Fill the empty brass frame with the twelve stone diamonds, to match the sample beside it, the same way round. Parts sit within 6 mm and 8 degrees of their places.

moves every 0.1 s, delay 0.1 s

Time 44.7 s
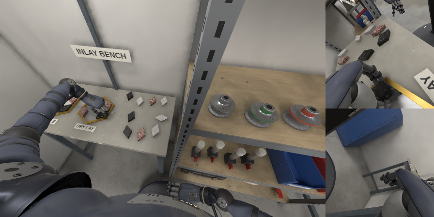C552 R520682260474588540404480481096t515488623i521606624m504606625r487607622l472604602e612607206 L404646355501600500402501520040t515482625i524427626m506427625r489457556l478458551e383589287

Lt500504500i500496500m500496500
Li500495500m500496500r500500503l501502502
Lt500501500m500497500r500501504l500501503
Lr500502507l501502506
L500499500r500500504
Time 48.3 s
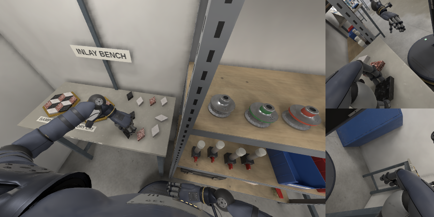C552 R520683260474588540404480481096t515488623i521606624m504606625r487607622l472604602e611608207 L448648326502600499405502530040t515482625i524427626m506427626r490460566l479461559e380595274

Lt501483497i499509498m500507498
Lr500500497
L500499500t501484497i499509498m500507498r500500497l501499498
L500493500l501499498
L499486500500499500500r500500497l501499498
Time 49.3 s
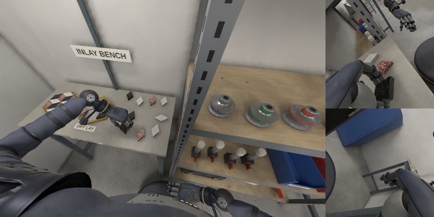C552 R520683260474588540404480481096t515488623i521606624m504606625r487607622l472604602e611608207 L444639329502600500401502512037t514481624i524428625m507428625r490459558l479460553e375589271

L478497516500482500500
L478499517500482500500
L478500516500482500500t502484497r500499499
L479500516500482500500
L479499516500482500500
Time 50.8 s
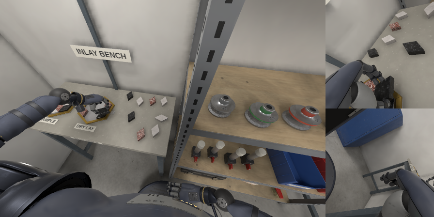C552 R520683260474588540404480481096t515488623i521606624m504606625r487607622l472604602e611608206 L408637356502600501441502419037t515480624i524428625m507428625r490457556l478459551e367575264

L479499516500482501500
L479499516500482501500
L478500516500482500500
L478500516500482500500
L479499516500482501500
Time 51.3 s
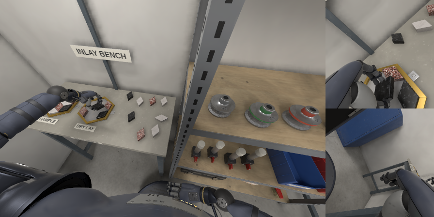C552 R520683260474588540404480481096t515488623i521606624m504606625r487607622l472604602e611608206 L396638365501600501473502404037t515480624i524428625m507428625r490457556l478459551e368577266

L479499516501482501500
L479500516501482501500
L479501516500482500500
L479502516500482500500
L479502515500483501500
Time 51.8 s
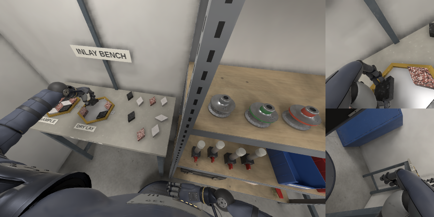C552 R520683260474588540404480481096t515488623i521606624m504606625r487607622l472604602e611608206 L384638375501600502508502400037t515480624i524428625m507428625r490457556l478459551e372583271

L484504511500485501500
L490505507500488501500
L496503504
Lt503484497m499507498
L500499500500500500500
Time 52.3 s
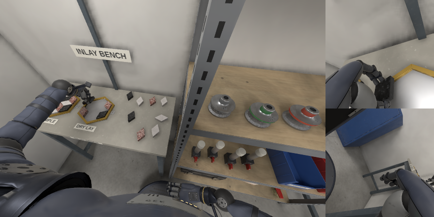C552 R520683260474588540404480481096t515488623i521606624m504606625r487607622l472604602e611608206 L376640380500600501531501405037t515480624i524428625m507428625r490457556l478459551e377588276

hold
L501500499
L501505499501499500500
L500510500
L499512501
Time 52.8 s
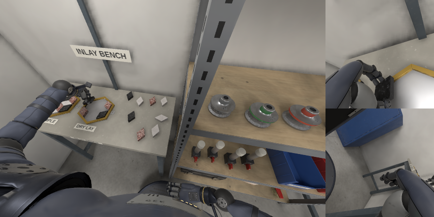C552 R520683260474588540404480481096t515488623i521606624m504606625r487607622l472604602e611608206 L376641380500600502532502405037t516481624i524428625m506428625r490457556l478459551e377589276

L498510501t500487498i500507499m500505499
L499507501t500496500i500502500m500502500
L500505500t500501500i500499500m500499500
L500502500t500502500i500498500m500498500
Lt500503500i500497500m500497500
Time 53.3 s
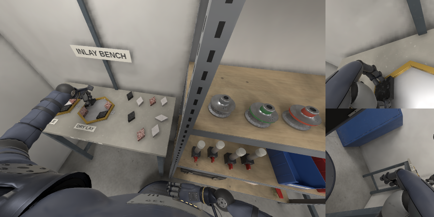C552 R520683260474588540404480481096t515488623i521606624m504606625r487607622l472604602e612608206 L376646380500600502532502405039t516482625i524427626m506427625r490457556l478459551e379591276

Lt500504500i500496500m500496500
hold
Lt500501500i500496500m500497500r500500503l500501501
Li500498500r500501504l501502505
L500499500500501500500t499499500r500502507l500501504
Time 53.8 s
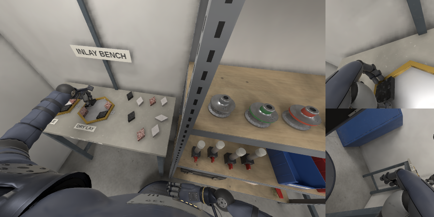C552 R520683260474588540404480481096t515488623i521606624m504606625r487607622l472604602e611608206 L376646381500600502532502405048t516486625i524423626m506423625r490458557l478459551e379591276

L501492500500507500500r500501504l500501503
L503485500500513500500r499499503l500500502
L512480500500515500500r500500502
L523479500500515500500r500500502l500500502
L536486501500516500500
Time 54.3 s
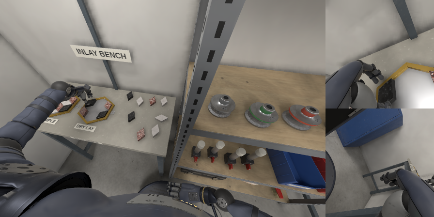C552 R520683260474588540404480481096t515488623i521606624m504606625r487607622l472604602e612608206 L378641381500600502517502401048t515485625i524421626m506422625r490458563l478460556e376587276

L545494501500516500500r500500502l500500502
L549498502500516500500r500501501
L549499502500516500500r500501501
L550500501500516499500l501500501
L549500501500515499500
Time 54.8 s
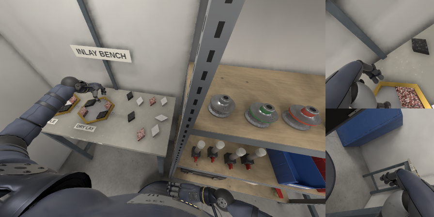C552 R520683260474588540404480481096t515488623i521606624m504606625r487607622l472604602e611608206 L402637381500600502486502401048t515485625i524421626m506422625r490460566l478460559e379589279

L549500501500515500500
L549500502500516500500
L550500502500516500500
L549500501500516500500
L549500501500516500500
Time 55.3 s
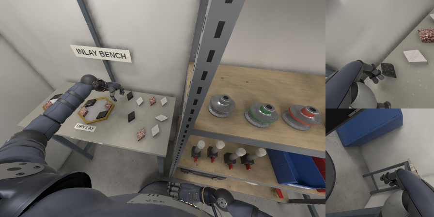C552 R520683260474588540404480481096t515488623i521606624m504606625r487607622l472604602e611608206 L430637382500600502457502410048t515485625i524421626m506422625r490460566l479460559e387595287

L549500501500515499500
L550499502500515499500
L549499502500516500500
L549500501500516500500
L549500501500515500500
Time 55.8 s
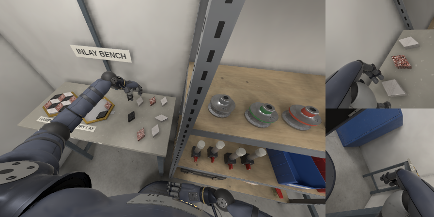C552 R520683260474588540404480481096t515488623i521606624m504606625r487607622l472604602e611608206 L458637383501600502431502427048t515485625i524421626m506422625r490460566l479460559e400599297

L549500501500515500500
L549500501500516500500
L548500502500516500500
L546500502500516500500
L539502501500515500500
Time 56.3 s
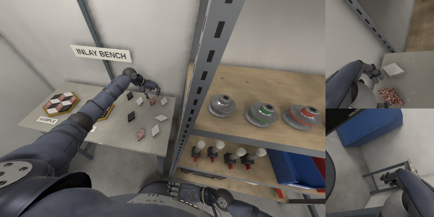C552 R520683260474588540404480481096t515488623i521606624m504606625r487607622l472604602e611608206 L485637383501600501413501451048t515485625i524421626m506422625r490460566l479460559e419599308

L531504500500515499500
L521506500500513499500
L512506500500510500500
L505504500
hold
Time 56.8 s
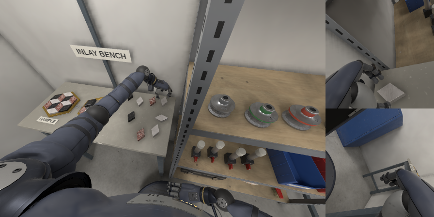C552 R520683260474588540404480481096t515488623i521606624m504606625r487607622l472604602e611608206 L500639383501600500403501476048t515485625i524421626m506422625r490460566l479460559e433596314

hold
hold
hold
L500512501
L500523501500499500500
L501521500
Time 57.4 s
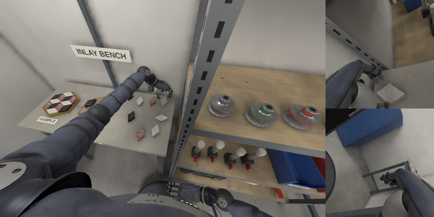C552 R520683260474588540404480481096t515488623i521606624m504606625r487607622l472604602e611608207 L501642384502600500403502476048t515485625i524421626m506422625r490460566l479460559e434596314

L501512500t500496500i500505500m500504500
L500507499t500495500i500506500m500505500
Lt500495500i500506500
L500501500t500495500i500505500m500505500
Lt500498500i499502500m500501500
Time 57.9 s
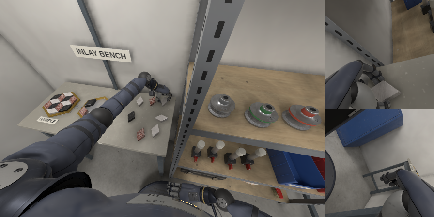C552 R520683260474588540404480481096t515488623i521606624m504606625r487607622l472604602e611608207 L501648384501600500403501476041t515482625i524426626m506426625r490460566l479460559e436598313

Lt501492499i499505499m500503499r500500499l500500499
Lt501486497i499507498m500505498r500500497l500500497
Lt501483496i499508498m500507498
Lt501483496i499509498m500508498r500500497
L500499500i499510498r500500497l501499498
L500493500t501484497l501499498
L499486500500499500500r500500497l501499498
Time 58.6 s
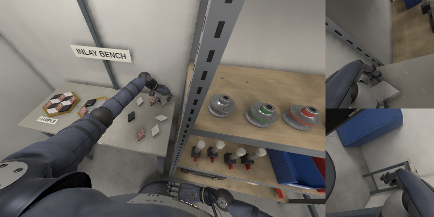C552 R520683260474588540404480481096t515488623i521606624m504606625r487607622l472604602e611608206 L501649384501600500403501476037t515480624i524427625m506427625r490460562l479460556e436598313

L493478498500493500500r500500497l500500498
L485475495500486500500
L471481491500483500500r500499497l500500498e461504487
L460489488500483500500
L454496486500483500500
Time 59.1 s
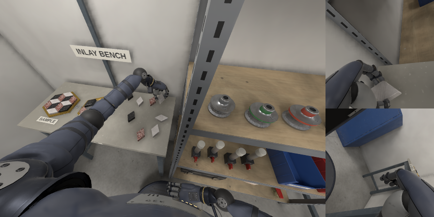C552 R520683260474588540404480481096t515488623i521606624m504606625r487607622l472604602e611608206 L494638382501600501409501459037t515480624i524428625m506428625r490460558l479459553e424599310

L454499486500483500500r499499499l500499499
L455500486500484500500
L455500486499484500500
L454500486499483500500i499509498r500498499
L454500487500483500500
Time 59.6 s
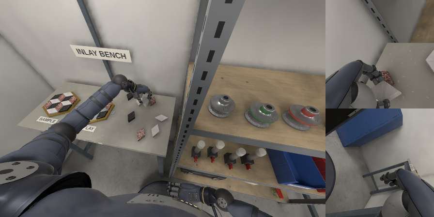C552 R520683260474588540404480481096t515488623i521606624m504606625r487607622l472604602e611608206 L468638374501600501427502432037t515480624i524428625m506428625r490458556l478458551e401601296

L455500487500484500500
L455499486500484500500
L454499486500483500500
L454500486499483500500
L455500487499484500500
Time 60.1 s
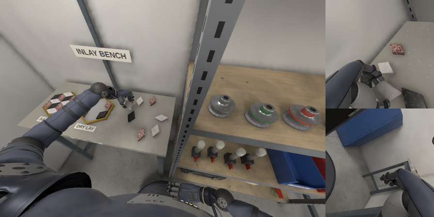C552 R520683260474588540404480481096t515488623i521606624m504606625r487607622l472604602e611608206 L442637366501600502453502412037t515480624i524428625m506428625r490457556l478458551e383595280

L455500487500484501500
L454500486500483501500
L454500486500483500500
L454500486500483500500
L455500486499483500500
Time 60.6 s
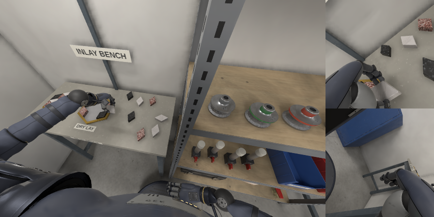C552 R520683260474588540404480481096t515488623i521606624m504606625r487607622l472604602e612608206 L417638359501600502484502401037t515480624i524428625m506428625r490457556l478458551e370583265

L456500487499484501500
L457500487500484501500
L462502488500483501500
L469504490499483500500
L479505494499486500500
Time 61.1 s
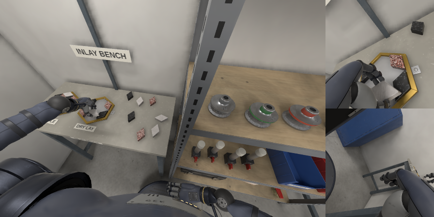C552 R520683260474588540404480481096t515488623i521606624m504606625r487607622l472604602e612608207 L393638352500600502516502401037t515480624i524428625m506428625r490457556l478458551e365574254

L487505496500489501500
L494503498500494501500
hold
hold
L500505500
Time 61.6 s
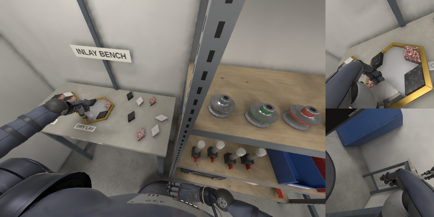C552 R520683260474588540404480481096t515488623i521606624m504606625r487607622l472604602e611608206 L386640350500600502532502405037t515480624i524428625m506428625r490457556l478458551e366578251

L501511500
L500513498
L500511497t501487498i500506499m500506499
L500508498t500496500i500502500m500502500
L500505499t500501500i500499500m500499500
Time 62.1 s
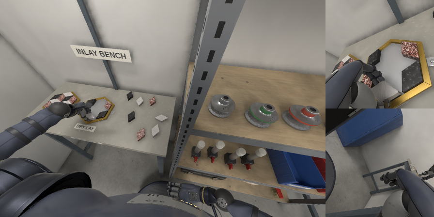C552 R520683260474588540404480481096t515488623i521606624m504606625r487607622l472604602e612608206 L386645349499600502532502405037t515480624i524428625m506428625r490457556l478458551e367581251

Lt500502500i500498500m500498500
Lt500503500i500497500m500497500
Lt500504500i500496500m500496500
Li500496500m500496500r500502504l500501502
Lt500502500l501502505
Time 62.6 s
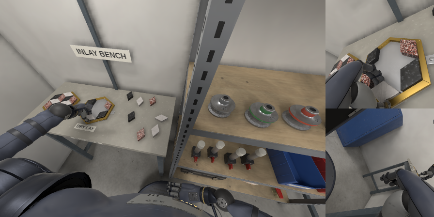C552 R520683260474588540404480481096t515488623i521606624m504606625r487607622l472604602e611608206 L386646349499600502532502405045t515484625i524424626m506424626r490457556l478458551e367581251

Lr500502507l500501504
L500499500r500500504
L501492500500497500500t500499500r500500502l500500502
L503485500500495500500r500500502
L512480500500494500500r500500502
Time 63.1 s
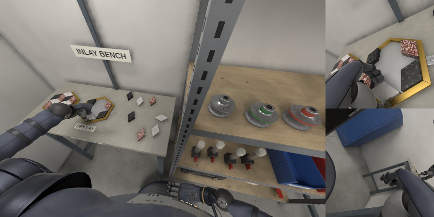C552 R520683260474588540404480481096t515488623i521606624m504606625r487607622l472604602e612608206 L386645349499600502533502406049t515486625i524422625m506421626r490459562l478460556e367581251

L522479502500494500500r500500502l500500502
L533485503500494500500r500500502
L540494503500494500500
L543498503500494500500r500501501
L544499503499494500500l501501501
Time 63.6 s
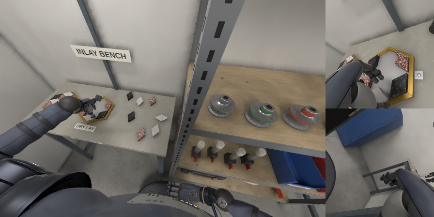C552 R520683260474588540404480481096t515488623i521606624m504606625r487607622l472604602e611608207 L400637350499600502544502410048t515485625i524422625m506421626r490459565l478460559e370585257

L544500502499494500500
L544500503500494500500
L544500503500494500500
L544500503500494500500
L543501503500494500500
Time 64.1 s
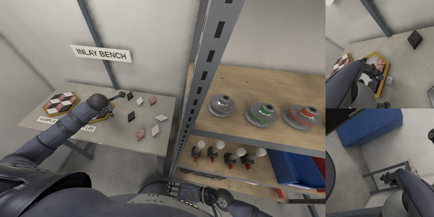C552 R520683260474588540404480481096t515488623i521606624m504606625r487607622l472604602e611608206 L425637352499600501555502416048t515485625i524422625m506421626r490460566l479461560e385602271

L542501502500494500500e535519523
L537503502500494500500e532514520
L531504502500494500500
L521506501500495499500
L512507501500497499500
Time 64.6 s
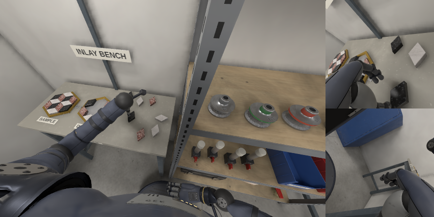C552 R520683260474588540404480481096t515488623i521606624m504606625r487607622l472604602e611608206 L446638353498600501564502423048t515485625i524422625m506421626r490460566l479461560e404613282

L505505500500498500500
L502501500
hold
hold
L499512500
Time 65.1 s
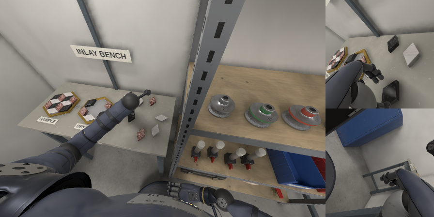C552 R520683260474588540404480481096t515488623i521606624m504606625r487607622l472604602e611608207 L450640353499600501567502426048t515485625i524422625m506421626r490460566l479461560e408614283

L499522500
L499520500
L500513500t500495500i500505500m500505500
L500507500
L500503500t500495500i500505500m500505500
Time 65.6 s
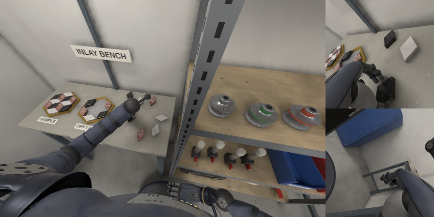C552 R520683260474588540404480481096t515488623i521606624m504606625r487607622l472604602e611608206 L449648353499600501567502426047t515484625i524423625m506422626r490460566l479461560e408616281

Lt500499500i500504500m500505500
Lt501494499i499503499m500502499
Lt501488498i499505499m500505498r500500497l500500498
Lt502483496i499507498m500506497l501500497
Lt501484497i499507499r500500497
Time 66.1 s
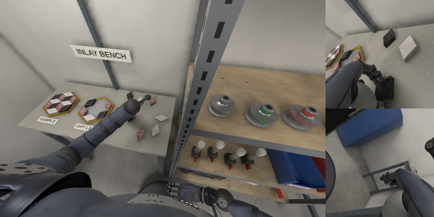C552 R520683260474588540404480481096t515488623i521606624m504606625r487607622l472604602e611608206 L449648353499600501567502426038t515480624i524427625m506427625r490460565l479461558e408616280

Lt501484497i499508499m500508498r500500497l501499497
L500499500r500500497
L500493500r500500497l500500498
L499486500r500500497l500500498
L493479501500503500500
L484476502500506500500r500499498l500499498
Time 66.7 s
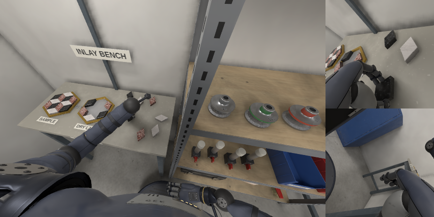C552 R520683260474588540404480481096t515488623i521606624m504606625r487607622l472604602e611608206 L449646353499600501567502426037t515480624i524427625m507427625r490460560l479460554e407616281

L470481503500507500500e469482495
L458489504500507500500e461478487
L452495505500507500500r499499498l500499499e461477481
L452498505500507500500e463476479
L453499504500507500500e465473479
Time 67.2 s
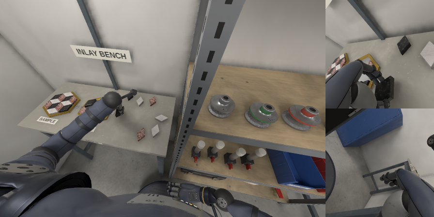C552 R520683260474588540404480481096t515488623i521606624m504606625r487607622l472604602e612608206 L431638355499600501557502418037t515480624i524427625m507427625r490459558l479459552e391606276

L453499505500507500500m499507498r500498499l500499499e468471480
L452500505500506500500e471469481
L452500505501506500500
L452499505501507500500
L454500504500507500500
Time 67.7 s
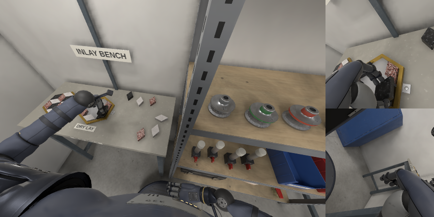C552 R520683260474588540404480481096t515488623i521606624m504606625r487607622l472604602e612608206 L405638358499600502546502411037t515480624i524427625m506427625r490457556l478458551e374590266

L461501504500507500500
L469503504500507500500
L479505502500505500500
L487505501500504500500
L494503500
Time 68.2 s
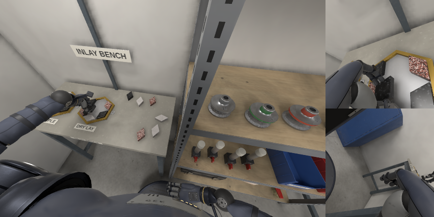C552 R520683260474588540404480481096t515488623i521606624m504606625r487607622l472604602e612608206 L385639360500600501534501406037t515480624i524427626m506427625r490457556l478458551e367578261

hold
hold
L500504500501500501500
L500508499501501501500
L499508498t500484496
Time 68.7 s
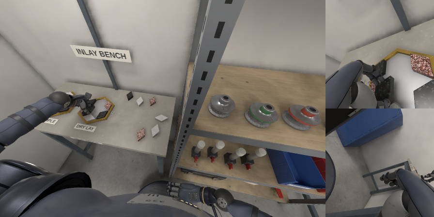C552 R520683260474588540404480481096t515488623i521606624m504606625r487607622l472604602e611608206 L384641361499600502532502405037t515480624i524427626m506427625r490457556l478458551e367578260

L498505498
L498503498
L499502499t500488498i500506499m500506499
Lt500496500i500502500m500502500
L500500500t500501500i500499500m500499500
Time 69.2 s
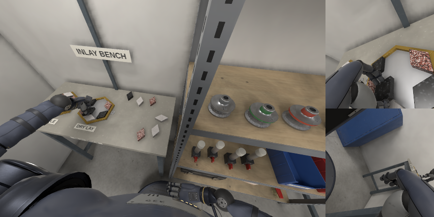C552 R520683260474588540404480481096t515488623i521606624m504606625r487607622l472604602e611608206 L383644360499600502531502405037t514480624i524427626m506427625r490457556l478458551e368579260

Lt501502500i500498500m500498500
Lt500503500i500496500m500497500
Lt500504500i500495500m500496500r500500501l500500501
Lt500503500m500496500r500502504l501502503
Lt501502500r500501504l501502506
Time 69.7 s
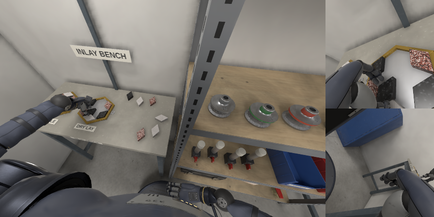C552 R520683260474588540404480481096t515488623i521606624m504606625r487607622l472604602e611608207 L383644360499600502531503405045t514483624i524423626m506424626r490457556l478458551e368579260

Lr500502506l500501503
Lr500501505l501502503
Lr500500504l501502503
Lr500500502
Lr500500502l500500502
